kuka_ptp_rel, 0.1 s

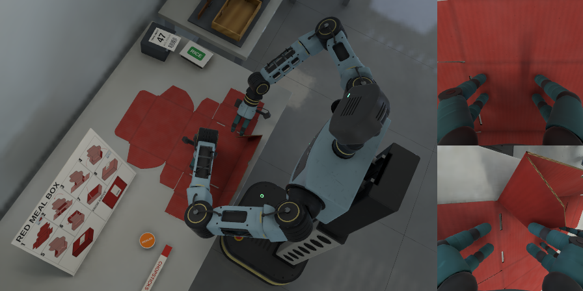R joints 76 53 -116 109 95 -36 -51, 373 -114 35, -6 50 -86, -8 86 50, 52, tips 19 -35 118, 19 34 118, -19 34 118, -19 -34 118. L joints 57 27 -87 92 60 -79 161, 428 72 18, 0 0 -100, 8 -100 0, 77, tips 18 47 131, 19 -46 131, -19 -46 131, -19 47 131. Torso joints 739. Base. Camera 229 621 1594, 10 -37 -92, -85 -51 11

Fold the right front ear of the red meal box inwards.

R: PTP_REL {A1 -0.46, A2 0.14, A3 0.77, A4 -1.61, A5 1.83, A6 -0.73, A7 -2.53}
R: GRIP(31.7)
R: SET_thumb({thumb_x 0.0, thumb_y 2.1, thumb_z -1.2})
R: SET_index({index_x 0.0, index_y -2.6, index_z -1.0})
R: SET_middle({middle_x 0.0, middle_y -3.1, middle_z -1.2})
R: SET_ring({ring_x 0.0, ring_y 3.1, ring_z -1.2})
L: PTP_REL {A1 0.21, A2 0.88, A3 0.64, A4 0.87, A5 0.58, A6 -0.15, A7 -0.27}
L: GRIP(72.6)
L: SET_thumb({thumb_x -0.2, thumb_y -1.1, thumb_z -1.5})
L: SET_index({index_x 0.0, index_y 1.2, index_z -2.4})
L: SET_middle({middle_x 0.0, middle_y 1.6, middle_z -2.0})
L: SET_ring({ring_x 0.0, ring_y -1.2, ring_z -2.0})
